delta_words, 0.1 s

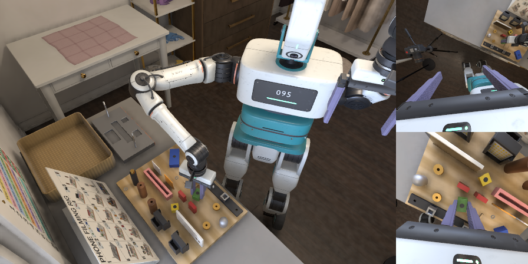R -10 990 557, 0 100 0, -89 0 46, 29. L 398 516 489, 0 100 0, -95 0 32, 128. Base. Camera 1052, -1 75 67, 100 1 0

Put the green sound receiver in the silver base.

R left 10 up 33 away 13 cw 4 close 5 L right 0
